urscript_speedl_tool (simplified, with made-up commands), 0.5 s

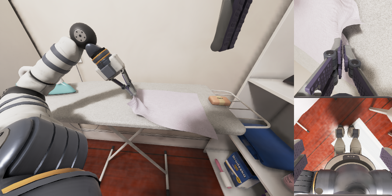R 137 17 85, 0 100 0, 64 0 -77, 120. L -63 202 355, 55 83 4, -83 55 -6, 2. Camera 1163, 0 55 83, 100 0 0

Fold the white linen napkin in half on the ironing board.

right: speedl(in_tool([0.000, 0.000, 0.000, 0.00, 0.00, 0.00]), a=5)
right: rq_move(0)
left: speedl(in_tool([0.005, -0.124, 0.002, -0.23, -0.13, -0.22]), a=5)
left: rq_move(255)
